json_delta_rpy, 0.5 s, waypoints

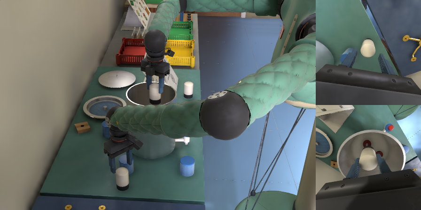R 652 33 269, 0 0 -100, -86 52 0, 47. L 756 335 105, 0 -1 -100, 71 70 0, 63. Base. Camera 550 1469 1058, 5 -85 -52, -100 -6 0

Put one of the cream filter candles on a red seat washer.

{"right": {"position": {"x": -5.6, "y": -16.2, "z": -33.5}, "rotation": {"roll": 0.0, "pitch": 0.1, "yaw": 0.0}, "grip": 0.34}, "left": {"position": {"x": -0.1, "y": -0.1, "z": 0.0}, "rotation": {"roll": 0.1, "pitch": -0.1, "yaw": -0.5}}, "base": {"forward": 0.0, "left": 0.1, "turn_left": 0.0}}
